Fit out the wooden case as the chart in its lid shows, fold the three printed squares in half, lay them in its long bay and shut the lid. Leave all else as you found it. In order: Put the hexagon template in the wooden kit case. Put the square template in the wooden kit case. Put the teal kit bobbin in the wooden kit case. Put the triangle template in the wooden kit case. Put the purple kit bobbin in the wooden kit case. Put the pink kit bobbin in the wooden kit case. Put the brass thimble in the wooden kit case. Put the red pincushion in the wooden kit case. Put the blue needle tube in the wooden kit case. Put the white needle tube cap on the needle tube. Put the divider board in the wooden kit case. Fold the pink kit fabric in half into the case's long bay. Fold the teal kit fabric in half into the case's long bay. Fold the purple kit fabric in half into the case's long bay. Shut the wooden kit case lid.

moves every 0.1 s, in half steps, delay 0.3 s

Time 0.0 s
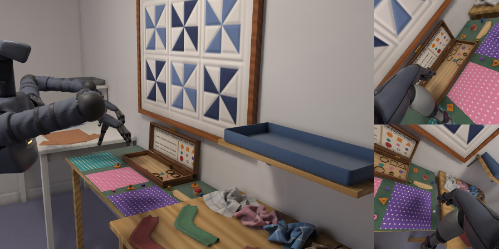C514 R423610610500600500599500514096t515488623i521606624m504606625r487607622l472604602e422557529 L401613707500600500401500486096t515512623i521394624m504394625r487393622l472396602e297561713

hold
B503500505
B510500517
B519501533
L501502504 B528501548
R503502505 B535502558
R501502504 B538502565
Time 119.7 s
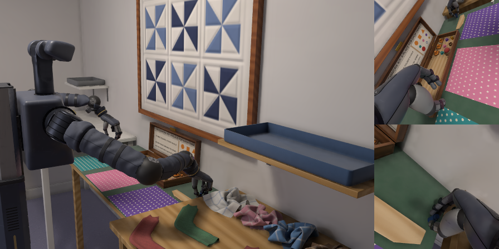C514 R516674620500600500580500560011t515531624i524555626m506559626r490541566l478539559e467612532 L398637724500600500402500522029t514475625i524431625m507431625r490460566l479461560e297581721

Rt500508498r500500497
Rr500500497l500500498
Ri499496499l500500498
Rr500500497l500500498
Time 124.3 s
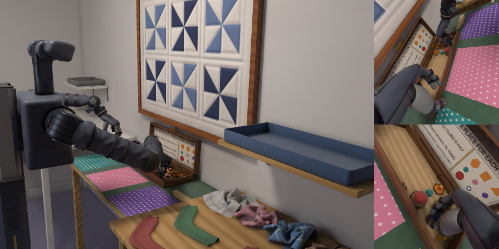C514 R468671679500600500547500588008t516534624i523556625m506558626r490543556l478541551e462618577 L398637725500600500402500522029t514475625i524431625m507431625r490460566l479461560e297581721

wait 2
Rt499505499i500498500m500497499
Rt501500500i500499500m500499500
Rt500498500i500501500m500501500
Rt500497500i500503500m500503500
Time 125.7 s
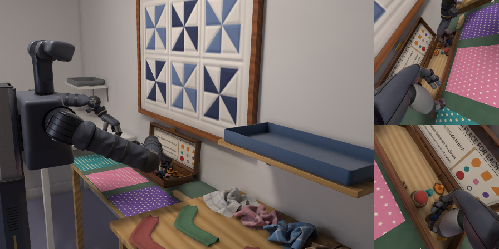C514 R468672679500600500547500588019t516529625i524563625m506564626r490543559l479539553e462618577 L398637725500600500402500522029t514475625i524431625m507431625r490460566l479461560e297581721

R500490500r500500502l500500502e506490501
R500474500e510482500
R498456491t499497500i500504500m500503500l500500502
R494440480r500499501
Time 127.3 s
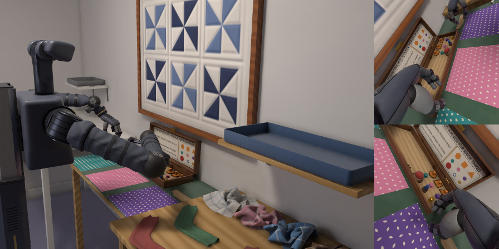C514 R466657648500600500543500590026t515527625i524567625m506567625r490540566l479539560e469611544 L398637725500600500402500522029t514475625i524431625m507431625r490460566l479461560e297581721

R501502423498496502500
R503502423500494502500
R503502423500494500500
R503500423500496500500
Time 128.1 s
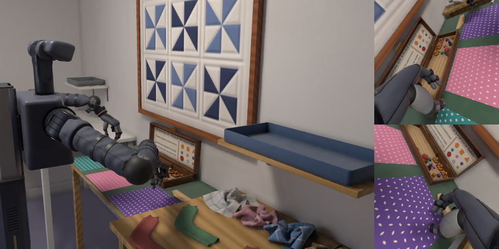C514 R467658612500600500535499594026t515527625i524567625m506567625r490540566l479539560e460602508 L398637724500600500402500522029t514475625i524431625m507431625r490460566l479461560e297581721

R502530437498496500500
R501544453
R500546469
R499536482
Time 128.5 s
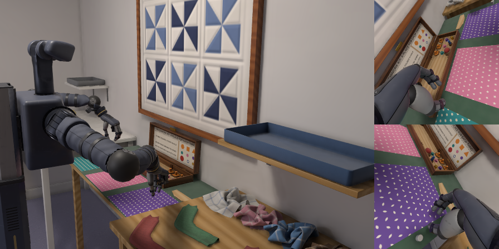C514 R467659597500600500532500595026t515527625i524567625m506567625r490540566l479539560e451593494 L398637724500600500402500522029t514475625i524431625m507431625r490460566l479461560e297581721

R500522490
hold
R500502500
R500500500
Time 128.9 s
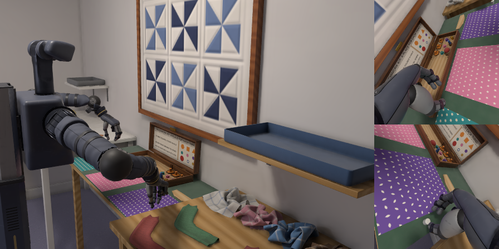C514 R467668587500600500531500595026t515527625i524567625m506567625r490540566l479539560e447592491 L398637724500600500402500522029t514475625i524431625m507431625r490460566l479461560e297581721

hold
R500502500
R500508500
R500516500
R500522498
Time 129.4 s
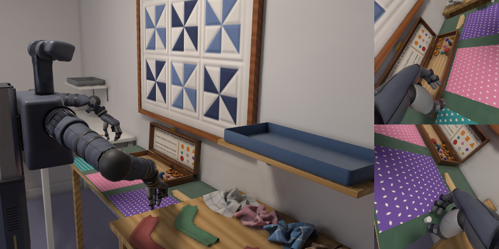C514 R467669587500600500531500595026t515527625i524567625m506567625r490540566l479539560e447592491 L398637724500600500402500522029t514475625i524431625m507431625r490460566l479461560e297581721

R500526500
R500524500
R500520500
R500514500
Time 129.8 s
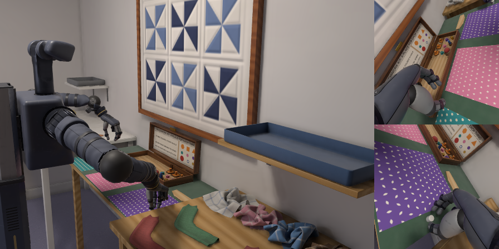C514 R467672587500600500531500595026t515527625i524567625m506567625r490540566l479539560e448593491 L398637724500600500402500522029t514475625i524431625m507431625r490460566l479461560e297581721

R500508500
hold
hold
hold
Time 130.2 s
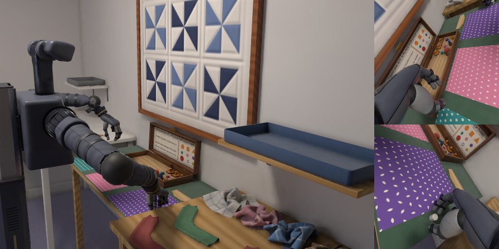C514 R467677587500600500531500595026t515527625i524567625m506567625r490540566l479539560e448595492 L398637724500600500402500522029t514475625i524431625m507431625r490460566l479461560e297581721

Rt500506500i500495500m500495500
hold
Rt500506500i500495500m500495500
Rt500506500i500495500m500495500
Rt500505500i500495500m500495500
Rt500506500i500494500m500495500
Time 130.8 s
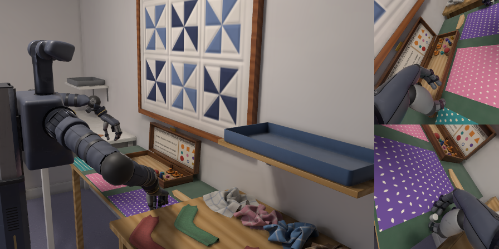C514 R467677587500600500531500595020t515529625i524565625m506565625r490540566l479539560e448596492 L398637724500600500402500522029t514475625i524431625m507431625r490460566l479461560e297581721

Rt500503499i500499500m500499500
Rt501508497i499498498m500498498r500500499l500500499
Rt501512496i499496498m500496497r500500497l500500497
Rt501512496i499494498m500494497
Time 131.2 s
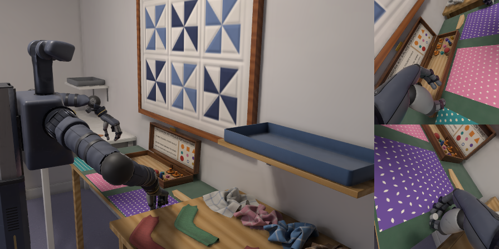C514 R467677587500600500531500595010t515534625i524559626m506559626r490540566l479539560e448595492 L398637724500600500402500522029t514475625i524431625m507431625r490460566l479461560e297581721

Rr500500497l501500497
Rr500500497
Rr500500497l501501498
Rr500500497l500500498
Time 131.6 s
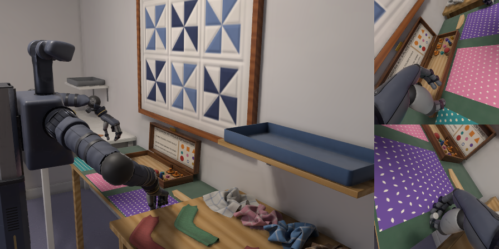C514 R467677587500600500531500595008t515537624i524559625m506559625r490540564l479539557e448596492 L398637724500600500402500522029t514475625i524431625m507431625r490460566l479461560e297581721

hold
R500490500r500500497l500500498
R500474502
R499454506
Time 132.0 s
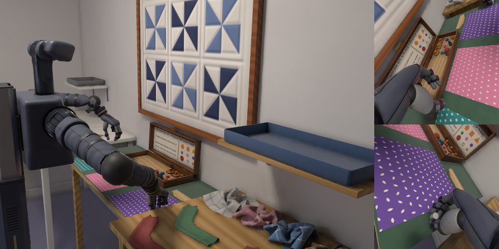C514 R467677587500600500531500595007t515537624i524559625m506559625r491540560l479540555e448596492 L398637724500600500402500522029t514475625i524431625m507431625r490460566l479461560e297581721

R498436510r499501499l500501499
R499436524e509484506
R501454547500502500500
R501476567500504500500r500502499l500501499
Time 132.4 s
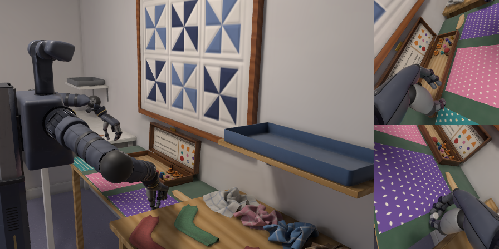C514 R467670588500600500531500595007t515537624i524559625m506559625r491540558l479540552e448593491 L398637724500600500402500522029t514475625i524431625m507431625r490460566l479461560e297581721

R502490576500504500500
R501494578500504500500
R501496578500506500500
R500496575
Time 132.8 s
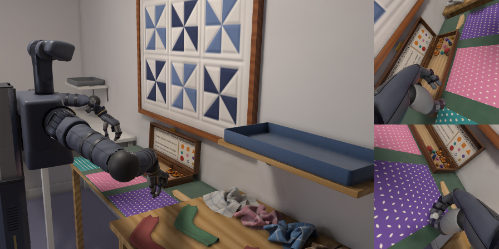C514 R467661599500600500533500594007t515537624i524559625m506559625r490542557l478541551e453595496 L398637724500600500402500522029t514475625i524431625m507431625r490460566l479461560e297581721

R500496575500504500500e533528572
R501496578502506500500e530522575
R501496578e524524576 L500500500
R500496575500504498500
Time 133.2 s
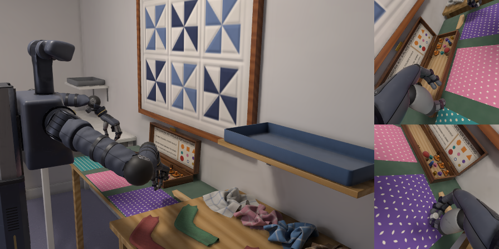C514 R467661616500600500536501593007t515537624i524559625m506559625r490542556l478542551e461604511 L398637724500600500402500522029t514475625i524431625m507431625r490460566l479461560e297581721

R500496575500506498500
R501496578
R501496578500504500500
R500496575500504500500
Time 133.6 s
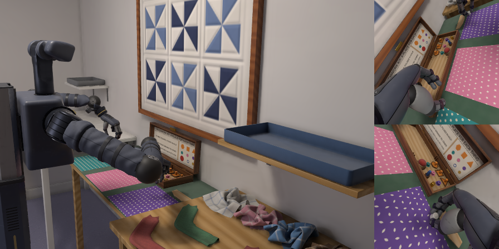C514 R468660633500600500539500592007t515537624i524559625m506559625r490542556l478542551e467609528 L398637724500600500402500522029t514475625i524431625m507431625r490460566l479461560e297581721

R500496575500504498500
R499496577500506498500
R499496577e497496577
R502496576502504500500
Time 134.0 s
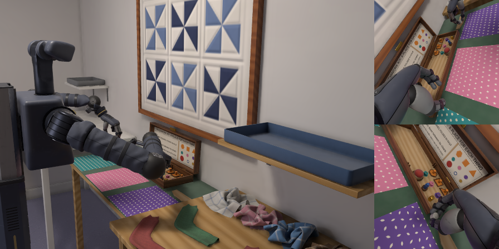C514 R468659648499600499542501591007t515537624i524559625m506559625r490542556l478542551e469613546 L398637725500600500402500522029t514475625i524431625m507431625r490460566l479461560e297581721

R502496576502506500500
R501506569
R498520561500502498500
R498530542
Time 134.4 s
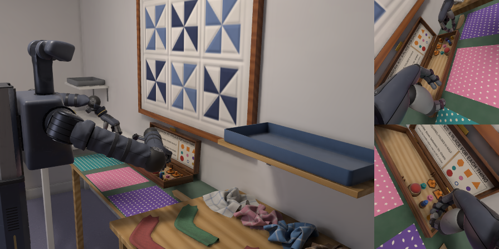C514 R468659667499600500546501589007t515537624i524559625m506559625r490542556l478542551e468613563 L398637725500600500402500522029t514475625i524431625m507431625r490460566l479461560e297581721

R499530518
R502520502
R500508498
hold
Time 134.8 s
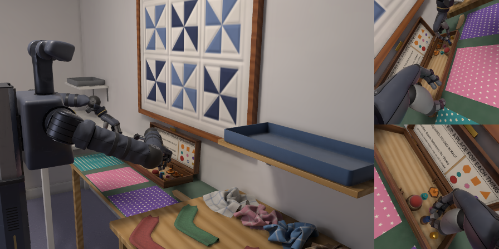C514 R468663679500600499547501588007t515537624i524559625m506559625r490542556l478542551e464614576 L398637725500600500402500522029t514475625i524431625m507431625r490460566l479461560e297581721

hold
R498502500
R496504497
hold
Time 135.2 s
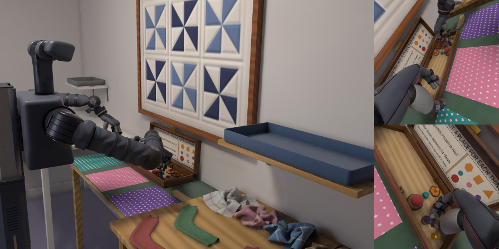C514 R469665678500600500547500588007t515537624i524559625m506559625r490542556l478542551e464615576 L398637724500600500402500522029t514475625i524431625m507431625r490460566l479461560e297581721

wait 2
R500500500
R500502500
R500504500
R500506500
hold
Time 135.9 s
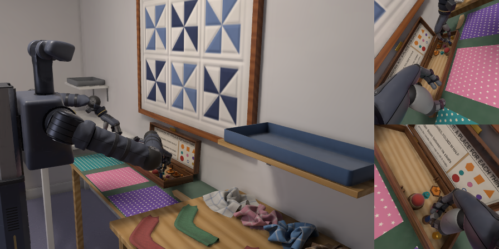C514 R468665678500600500547500588007t515537624i524559625m506559625r490542556l478542551e464616576 L398637725500600500402500522029t514475625i524431625m507431625r490460566l479461560e297581721

R500504500
R500504500
R500504498
R500504498
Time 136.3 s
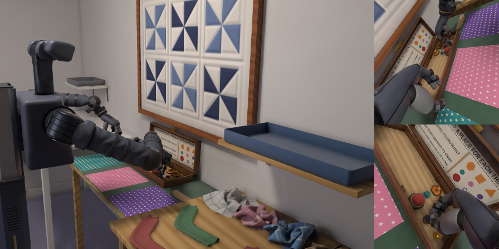C514 R468667678500600500547500588007t515537624i524559625m506559625r490542556l478542551e463616576 L398637724500600500402500522029t514475625i524431625m507431625r490460566l479461560e297581721

R500504500
R500504500
Rt500510497i498493498r500501499
hold
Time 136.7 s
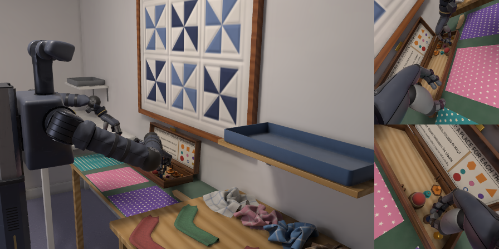C514 R468667678500600500547500588007t515537624i524559625m506559625r490542556l478542551e463617576 L398637724500600500402500522029t514475625i524431625m507431625r490460566l479461560e297581721

hold
hold
Rt502518493i498491496m500491496r500500501l500500501
Rt503528487i497486494m499486493
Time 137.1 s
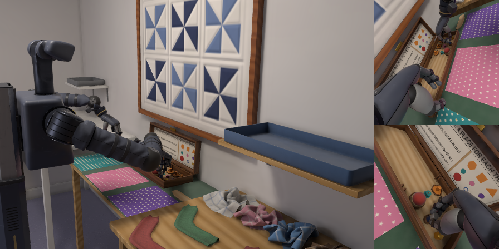C514 R468668678500600500547500588007t515536624i524558625m506559625r490543556l478542551e463617576 L398637724500600500402500522029t514475625i524431625m507431625r490460566l479461560e297581721

Rt503529486i497485494m499485493
Rt503528487
Rm500485492r499500499l500500499
R500502500i497485493
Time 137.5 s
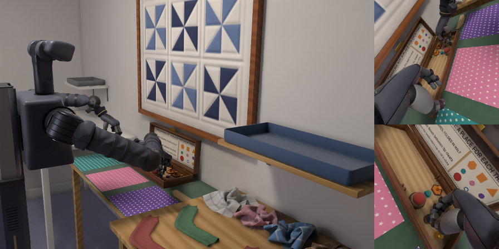C514 R468668678500600500547500588007t515537624i524558625m506559625r490543556l478542551e463617576 L398637724500600500402500522029t514475625i524431625m507431625r490460566l479461560e297581721

R500504500
hold
R500504500
R500506500
